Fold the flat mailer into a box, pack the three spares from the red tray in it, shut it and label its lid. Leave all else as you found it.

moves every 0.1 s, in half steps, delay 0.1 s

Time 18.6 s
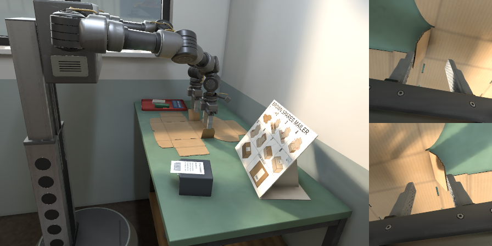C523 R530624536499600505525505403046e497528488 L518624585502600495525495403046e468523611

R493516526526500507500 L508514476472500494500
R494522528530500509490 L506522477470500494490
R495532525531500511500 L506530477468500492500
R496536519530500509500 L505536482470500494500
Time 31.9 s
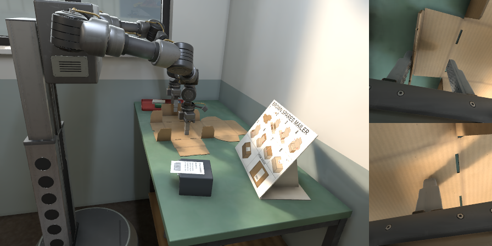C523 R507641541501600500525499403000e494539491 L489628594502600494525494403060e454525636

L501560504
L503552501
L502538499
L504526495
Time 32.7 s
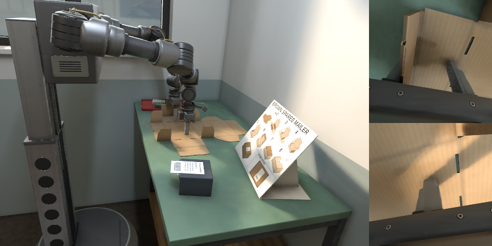C523 R507641541501600499525499403000e494539491 L489641594502600495525494403061e455533633

L506474487
L506468484
R493522500 L507462481
L506460477
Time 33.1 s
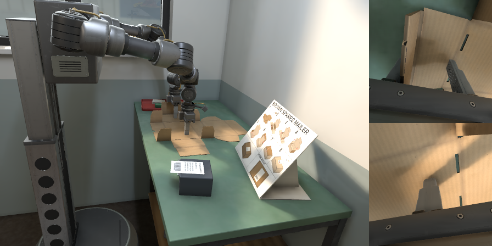C523 R507641541501600499525499403000e494539491 L489636593502600495525495403061e456530633

L509460473
L509462470
L511466466
L512468464
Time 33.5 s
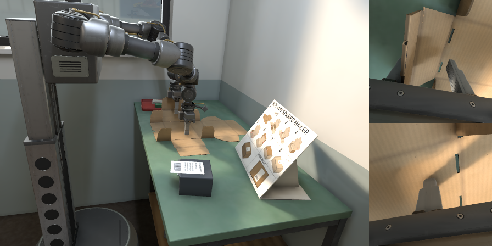C523 R507641541501600500525499403000e494539490 L490628589502600495525494403060e457525632

L513474461
L513478461e521480470
L514484460e521482467
L512482464e519488474
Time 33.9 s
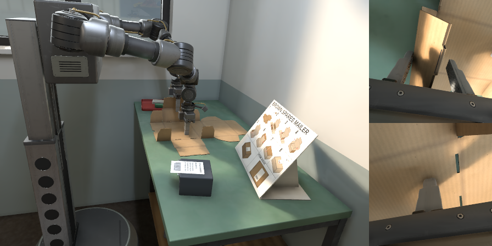C523 R507641541501600500525499403000e494539490 L492623581502600494525494403060e460521627

L506460487e502476499
L503428508500500500460e491448515
L503404519500500500460
L514406510500500500460
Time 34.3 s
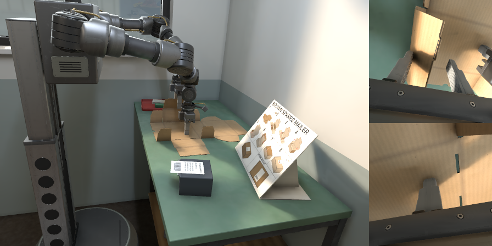C523 R507641541501600500525500403000e494539491 L493614578502600494525494403060e461515625

L542448480501500502460
R493516497501500504540 L567504449504500502460
R499488491502500503540 L567560445505500504473
R504458476502500503540 L551594462506500501500
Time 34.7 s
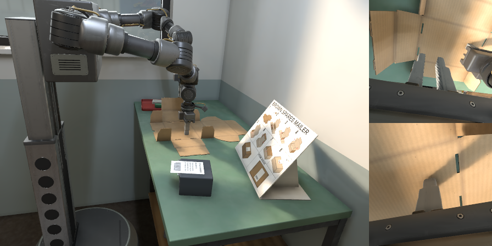C523 R507641541501600500525499403000e494539491 L500603575502600495525495403013e464508620

R515450442504500502540 L533610481506500501500
R517468408504500502540 L521612491504500499500
R519492385504500502527e537480381 L516602495504500499500
R521500379504500502500e529482379 L515588493e508558457
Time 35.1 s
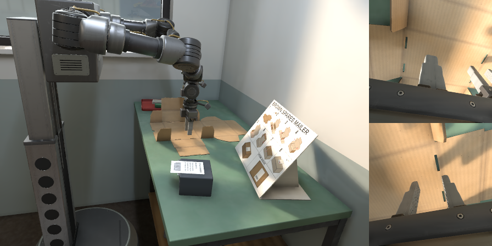C523 R509634530499600502525502403048e500533477 L508623569500600498525499403000e470522606

R521504382504500502500 L511554495e504532473
R520502384503500501500
R513502399503500501500
R510500417
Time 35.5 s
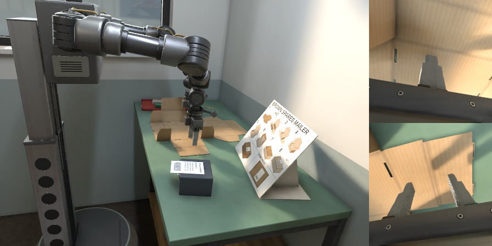C523 R514634504498600505525505403060e505530448 L510635568500600500525500403000e471530601

R506502451
R506502480
hold
R499500503500500500500
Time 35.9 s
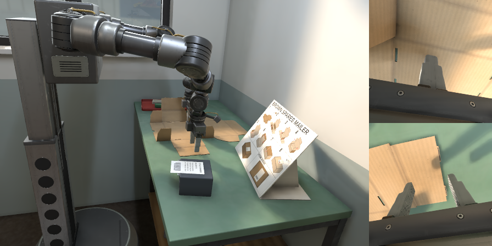C523 R515634495498600506525506403060e504530442 L510634568500600500525500403000e471530601

hold
hold
R498518501 L499514498
R498534504 L499528498
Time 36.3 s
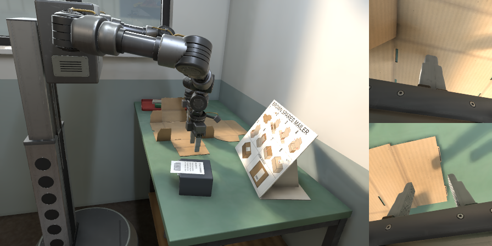C523 R515634495498600506525506403060e504530442 L510635568500600500525500403000e471530601

R496538505 L497532499
R499528506 L498524501
R497516507 L497518499
R497506509 L496514498
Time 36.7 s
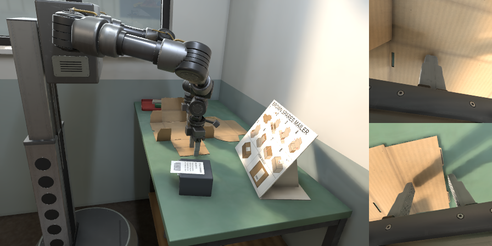C523 R514641496498600506525506403060e504534444 L510640568500600500525500403000e471534600

R497502514 L496514498
R497502514 L493520497500500500500
R499502510 L493522497
R499500510
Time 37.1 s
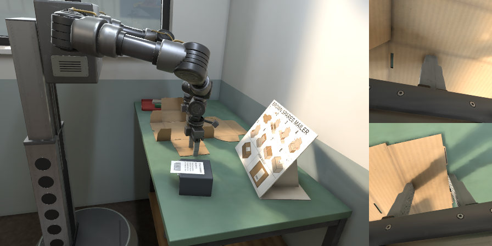C523 R514641497499600505525505403061e504535446 L510641568501600500525500403000e470535599

R499496510
R499490510
R499480510
R499470513
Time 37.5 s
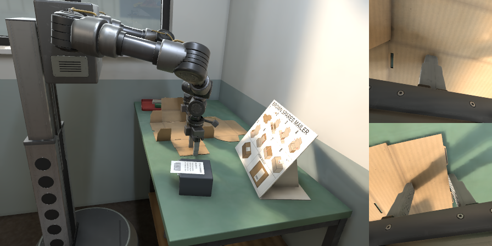C523 R514640497499600505525505403062e504534446 L510641568501600501525501403000e470535599

R498462518
R496456524e505466508
R494452535
R493454538
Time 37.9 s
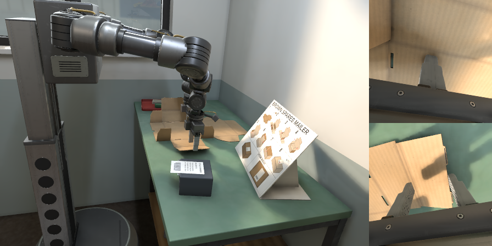C523 R513633498499600504525505403062e505530446 L510641568501600501525501403000e470535599

R500472512
R510498475
R514530460
R512552464
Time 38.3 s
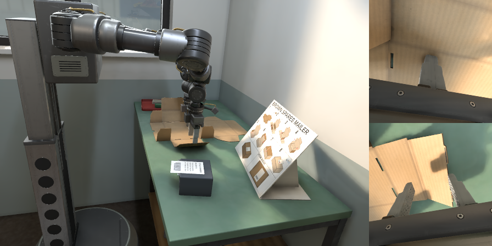C523 R513628500499600505525505403060e505525446 L510641568501600500525500403000e470535599

R506560484
R503556498
R499538510
R500516512
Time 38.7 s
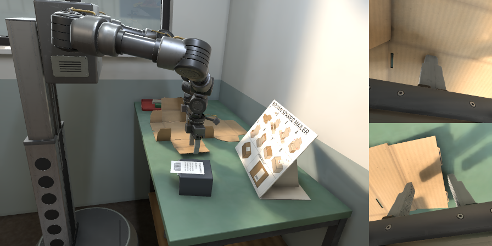C523 R514638495498600506525506403060e504533444 L510641568501600501525500403000e470535599

R500498514
R499488513
R499476513
R498468516
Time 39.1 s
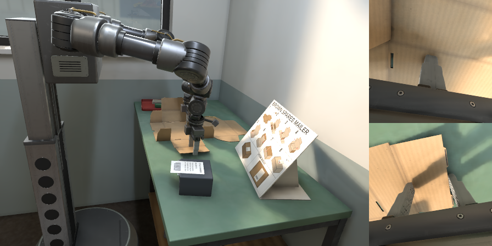C523 R514639497499600505525506403061e504533445 L510641568501600501525500403000e470535599

R497464521
R495462529
R492464539
R491468544
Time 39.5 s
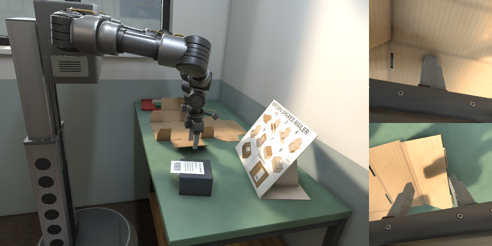C523 R513632500499600505525505403061e505529447 L510641568501600501525500403000e470535599

R489478550e502486537
R491488551e501492542
R490502547e499502539
R493510540e498508537
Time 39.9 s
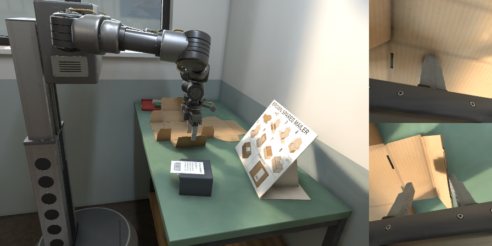C523 R511627509499600505525505403061e505526453 L510641568501600501525500403000e470535599

R495510525
hold
hold
R502526499
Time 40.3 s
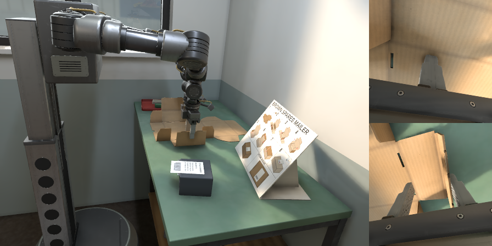C523 R509628514499600505525505403061e505527458 L510641568501600500525500403000e470535599

R502550496
R503560498
R504552499
R502540503
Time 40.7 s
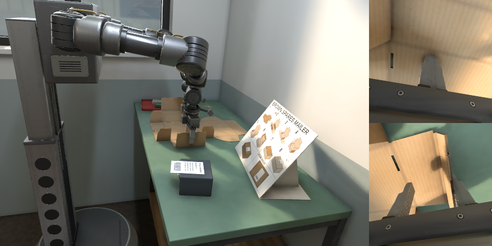C523 R509635513498600505525506403060e504532459 L510641568501600500525500403000e470535599

R500526507
R500514512
R497504514
R499496513
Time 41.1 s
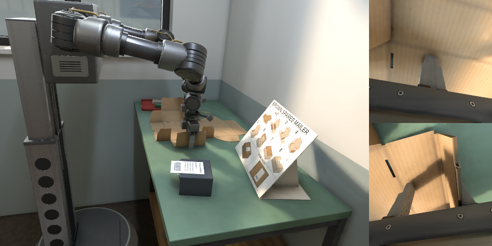C523 R509641514498600506525506403060e503536460 L510641568501600501525500403000e470535599

R498486511
R499476513
R499468513
R496462517
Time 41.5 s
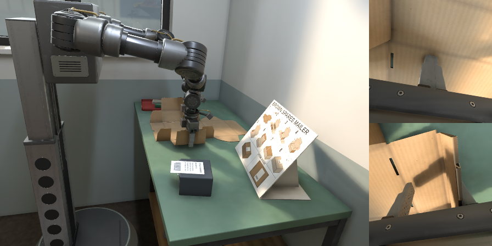C523 R509638515499600505525505403061e503535461 L510641568501600501525501403000e470535599

R497458521
R495460525
R495462529
R495466532
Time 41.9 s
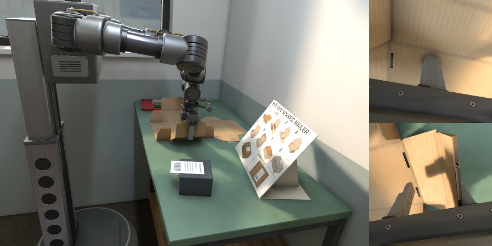C523 R508630518499600506525506403060e504530462 L510641568501600501525500403000e470535599

R494468535
R493474538
R492480539
R491484541
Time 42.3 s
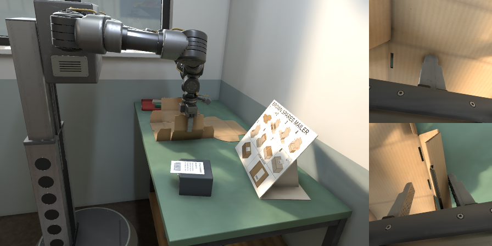C523 R506624525498600506525506403060e504526467 L510641568501600500525500403000e470535599

R492484539
R499462517
R504432495e506446487
R505408478e506424470
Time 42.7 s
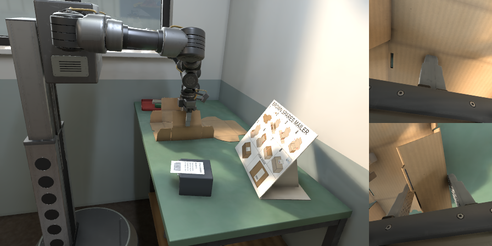C523 R504619531498600506525506403060e503524473 L510641568501600500525500403000e470535599

R493404478501504502500e504428469
R465436497498530501500e498460494
R435474521497560502500e493476526
R410508537497578502500e489500553
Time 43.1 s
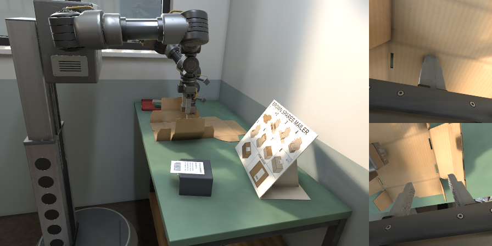C523 R502602528499600506518506402060e504511468 L510641568501600501525500403000e470535599

R402520544498580501500
R406538547498582501500e479528578
R419552548498584501500e475536583
R439572549500582500500e471556581
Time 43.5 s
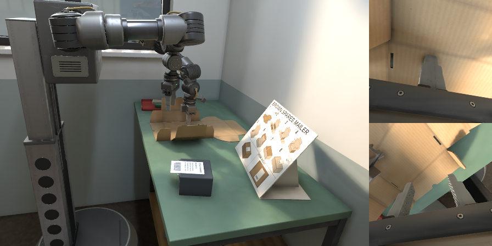C523 R481606537502600504458505409060e499515484 L510641568501600500525500403000e470535599

R452588550500582500500e467578574
R462594551500580500500e463588564
R465590549502576499500e461586554
R468582542503566498500e459580548
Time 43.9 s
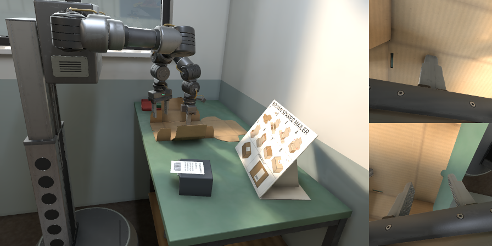C523 R472621546504600502420504440060e494526495 L510641568501600500525500403000e470535599

R475568535503556498500e465562537
R487540520502534499500
R495516508
hold
